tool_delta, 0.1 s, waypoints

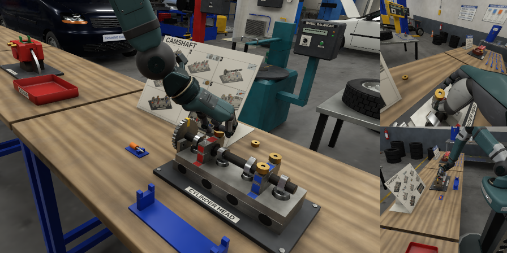R 90 302 583, 19 89 43, 92 -1 -39, 20, tips 15 22 124, 16 71 126, 6 43 72. Base. Camera 1279, 3 45 89, 100 -7 0

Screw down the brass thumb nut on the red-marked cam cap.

R502499501506487488499t500500500i500500500m500500502 B500500499
